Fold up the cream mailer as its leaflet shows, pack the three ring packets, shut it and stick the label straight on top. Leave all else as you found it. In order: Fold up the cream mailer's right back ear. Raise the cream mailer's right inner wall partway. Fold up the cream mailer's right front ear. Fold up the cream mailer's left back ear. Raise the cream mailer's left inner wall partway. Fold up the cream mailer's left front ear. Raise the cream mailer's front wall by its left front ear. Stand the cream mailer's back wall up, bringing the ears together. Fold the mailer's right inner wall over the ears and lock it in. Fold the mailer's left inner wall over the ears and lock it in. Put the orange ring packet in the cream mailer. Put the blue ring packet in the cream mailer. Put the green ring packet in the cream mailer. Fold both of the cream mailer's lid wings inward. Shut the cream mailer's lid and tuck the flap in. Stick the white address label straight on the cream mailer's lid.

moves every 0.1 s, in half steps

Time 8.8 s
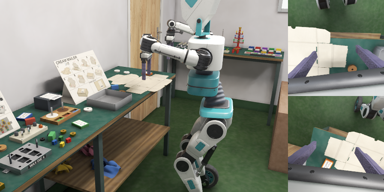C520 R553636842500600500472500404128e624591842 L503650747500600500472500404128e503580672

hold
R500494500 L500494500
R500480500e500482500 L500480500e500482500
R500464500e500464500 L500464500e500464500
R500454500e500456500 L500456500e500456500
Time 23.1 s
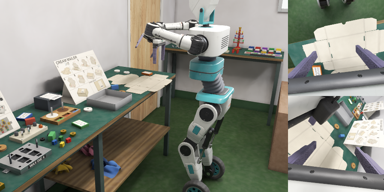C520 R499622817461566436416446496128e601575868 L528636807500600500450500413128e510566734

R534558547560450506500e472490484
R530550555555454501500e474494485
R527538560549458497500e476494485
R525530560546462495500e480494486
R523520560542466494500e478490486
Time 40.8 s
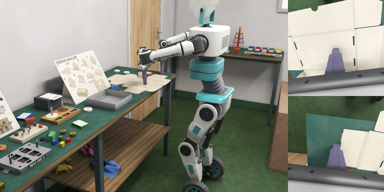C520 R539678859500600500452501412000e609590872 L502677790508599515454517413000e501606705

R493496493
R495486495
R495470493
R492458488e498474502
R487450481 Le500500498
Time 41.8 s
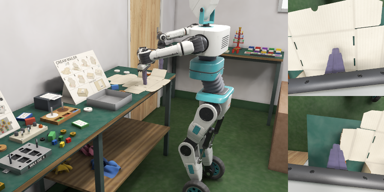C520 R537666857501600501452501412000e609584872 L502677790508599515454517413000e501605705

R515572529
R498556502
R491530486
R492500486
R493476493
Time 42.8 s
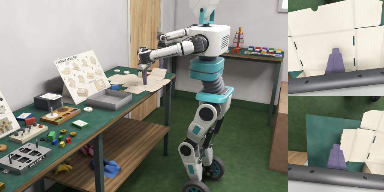C520 R536663854500600501452501412000e607584871 L502677790507599515454517413000e501605705

R471440451
R467442441
R459448429e449468472
R453462415
R445480404
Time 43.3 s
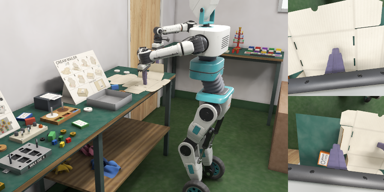C520 R526648836500600501452501412000e594576865 L502677790507599515454517413000e501605705

R453494415
R476502457
R494504491
hold
hold
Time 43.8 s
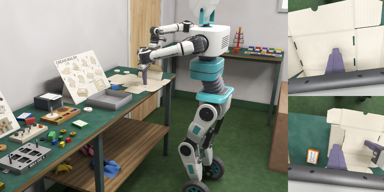C520 R520647824500600501452501412000e586576858 L502677790507599515454517413000e501605705

hold
R536472503
R574448506
R588474509
R590520509
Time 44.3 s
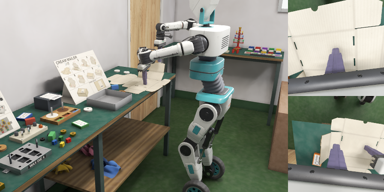C520 R533641825499600501453500412000e596573865 L502677790507599515454517413000e501605705

R586550511
R579568513
R550582514e537528517
R520592512
R506592511
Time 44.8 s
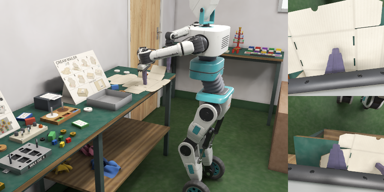C520 R550660828500600500452500412000e609581872 L502677790507599515454517413000e501605705

R502588511
R499576504
R496558497
R494532491
R490508488
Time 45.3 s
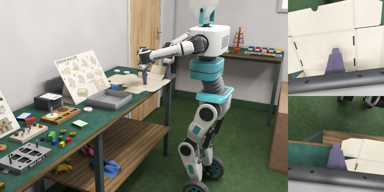C520 R550678829501600501452501412000e607589871 L502677790508599515454517413000e501605705

R490498488
R495492495
R497478495
R493464493
R489452484
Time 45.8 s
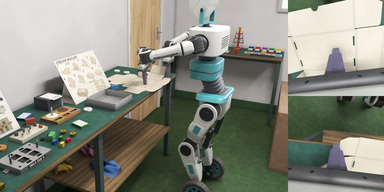C520 R549674827501600501452501412000e606587871 L502677790507599515454517413000e501605705

R488452479
R499484504
R516522532
R515546527
R501550504
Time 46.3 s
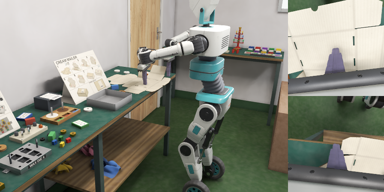C520 R550673829500600500452500412000e609587872 L502677790507599515454517413000e501605705

R492534490
R490510488
R492488488e487488495
R492474488
R489468484496500501500
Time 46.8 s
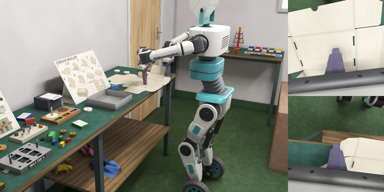C520 R549675827500600501452501412000e605588871 L502677790507599515454517413000e501605705

R486466479491500504500
R485466475491498506500
R481468470491498504500
R479474463491500504500
R474484458491500504500
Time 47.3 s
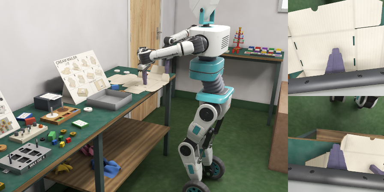C520 R545666819497600493453492412000e604585870 L502677790508599515454517413000e501605705

R471498451491500504500
R470512447493500505500
R473526450493500503500
R476538459493500503500
R483546472
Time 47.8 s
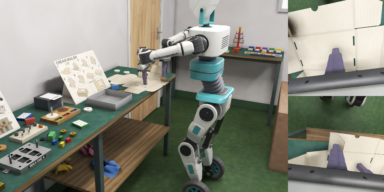C520 R538668806493599487453486413000e595590865 L502677790508599515454517413000e501605705

R489548484498500502500
R495532493498500502500
R496510499498500502500 L494510497
R485480503 L478484488498500500500
R469458504498500502500e489472496 L452458472495500503500
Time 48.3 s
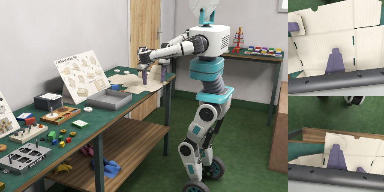C520 R535674803492599485453483413000e594593864 L501676788508599514454516412000e501604704

R451464503495500503500e483480491 L420456460491502506500
R436486502493500503500 L395474451486502508500
R427506498493500503500 L385488451487502506500
R426516492493500503500 L388496449489502506500
R436522492495500505500 L401510454490500508500
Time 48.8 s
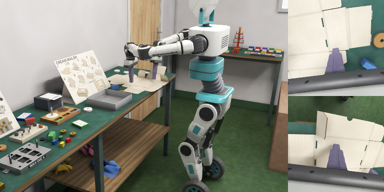C520 R517671803490597479454477414000e586593858 L473669776503600504452505412000e499598703

R449526492 L421528464491500506500
R470534496498500502500 L456546483
R490536500 L486554497
R500524500 L500536502
R502518500
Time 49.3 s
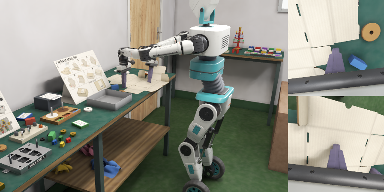C520 R510677802488597477454474415000e582597853 L462678771500600500452500412000e500601707

hold
R502518500
L502510502
R502516500 L502506509
L504502513500502500500
R502514500 L503498515
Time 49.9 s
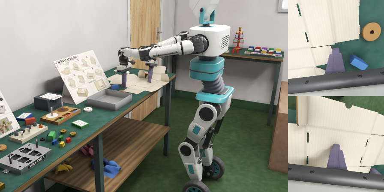C520 R510677802488597477454474415000e582597854 L463678772500600500452499412000e501601708

L502492509
L502478509
L504466513
L510454520e495472505
L511452525
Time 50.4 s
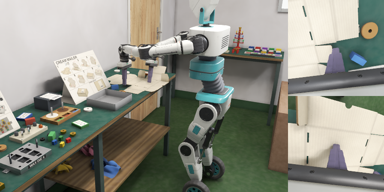C520 R510677802488597477454475415000e582597854 L463671773499600499452499412000e500597708

L498484502
L483522472
L485546475
L496552497
L504534511
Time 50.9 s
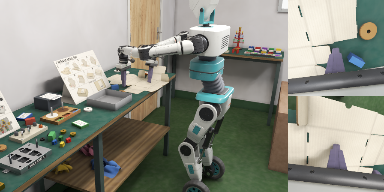C520 R510677802488597477454474415000e582597854 L462676771500600500451500413000e500600707

L508510514
L508488514
L507476516
L510468520505500497500
L511464525507500495500
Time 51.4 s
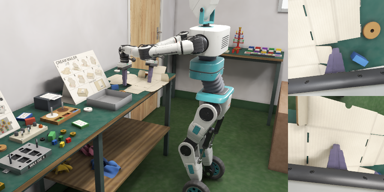C520 R510677802488597477454474415000e582597854 L464672774500600500452500412000e500598708

L515466529509500496500
L516470532509500496500
L521476539509500494500
L524484545507500493500
L526498552507500495500e507498528
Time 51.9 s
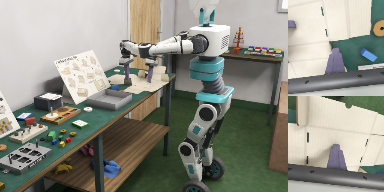C520 R510677802488597477454474415000e582597854 L469665783505600508452509413000e500597711

L530512555509500496500e507504528
L527528550507500497500e509510528
L521540541505500497500e513522527
L515546529505500497500e512528521
L509546518e510522512
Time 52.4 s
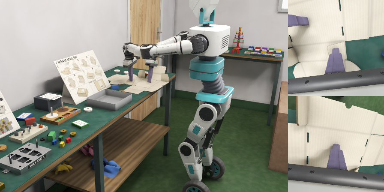C520 R510677802488597477454474415000e582597854 L476672796508599514452516414000e503600719

L502532509502500498500
L502508500
L508468489498500502500
L516434471493500505500
L514438440491500504500
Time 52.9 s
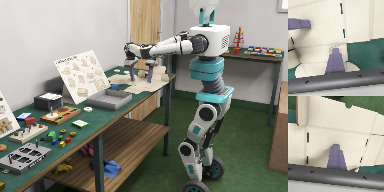C520 R510677802488597477454474415000e582597854 L478670795507599513452515414000e502599715

L506466409489500504500
L498484394489500504500e484486413
L493494391489500504500e491486413
L487504391489500502500e496488416
L480514392491500502500
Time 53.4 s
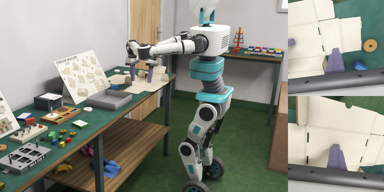C520 R510677802488597477454474415000e582597854 L478663766501600503452504413000e498595691

L476516391494500501500
L478520396496500501500
L481532411496500501500
L485546430
L493552464
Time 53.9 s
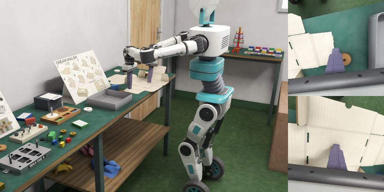C520 R510677802488597477454474415000e582597854 L474669741499600500452500413000e502597671

L499552494
L504532511
L507510516
L504498511
L501492506
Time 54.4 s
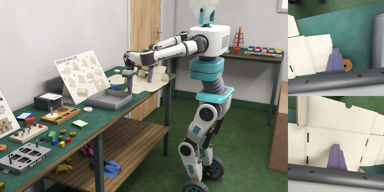C520 R510677802488597477454474415000e582597854 L474677740499600499452499412000e503599672

L502476509
L504462511
L509452518e495476503
L513448527
L517450536
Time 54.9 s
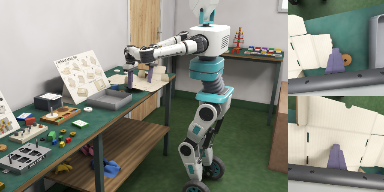C520 R510677802488597477454475415000e582597854 L475667742499600498452498412000e501595673

L516462532
L494508491
L471554451
L475572460
L494566491
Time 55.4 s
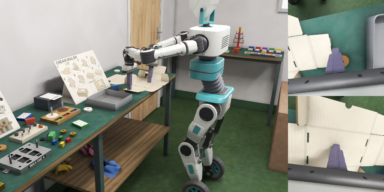C520 R510677802488597477454474415000e582597854 L473670739500600499452499412000e503597671

L504540511
L507512516
L506484513
L504464511
L507454516e495480503
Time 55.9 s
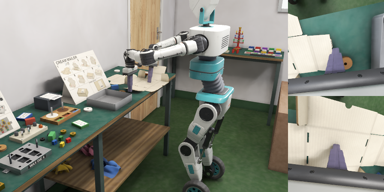C520 R510677802488597477454474415000e582597854 L474673741499600499452499413000e502598672

L512448523e492474511
L516442532
L519440538
L526440546
L530440555
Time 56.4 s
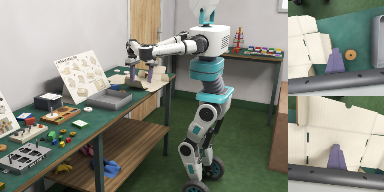C520 R510677802488597477454474415000e582597854 L478659748499600499452499412000e500592678

L536446568
L542456579
L549474593
L553490596e499492589
L533498561e501490557
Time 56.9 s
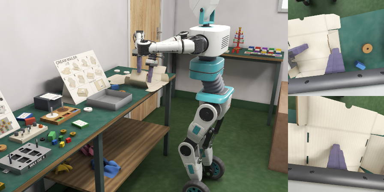C520 R510677802488597477454474415000e582597854 L492647772500600499452499413000e498589698

L510502520e501498516
hold
hold
L514472468
L531446435
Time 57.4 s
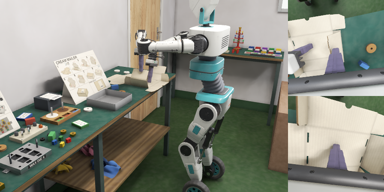C520 R510677802488597477454474415000e582597854 L495645772499600499452499413000e498587698

L536474421
L536524419
L534554421
L530568428
L515582452
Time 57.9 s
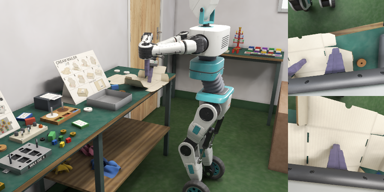C520 R510677802488597477454474415000e582597854 L505650751499600500452500413000e500591676

L500592478e511532476
L492592488e508530489
L492586490e508530491
L496574497e505524497
L501558504e503522505
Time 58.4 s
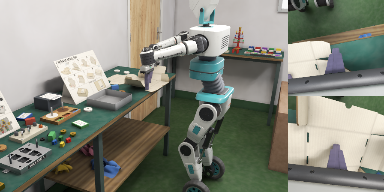C520 R510677802488597477454474415000e582597854 L504674747500600499452499413000e502599672

L504532511
L507508516
L505498515
R502516500500500500500 L502492509
L501478506
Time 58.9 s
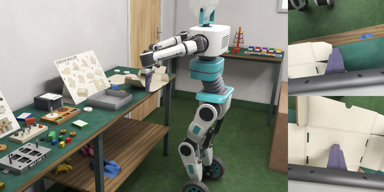C520 R510677802488597477454474415000e582597854 L505677748499600499452499412000e502601675

L504464511
L508452520
L510452522
L498484500
L481522472
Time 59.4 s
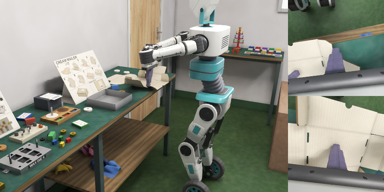C520 R510677802488597477455474415000e582597854 L506668750499600499452499413000e501598676

L485546475
L496550497
L504532511
L505508515
L506490513
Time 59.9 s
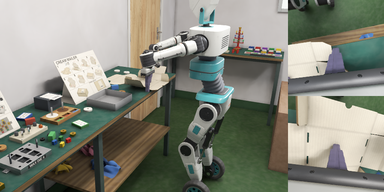C520 R510677802488597477454474415000e582597854 L505677749500600499452499412000e502602675

L506476513
L509468518505500497500e495482505
L511464525509500496500
L515464529509500496500
L516468534509500496500
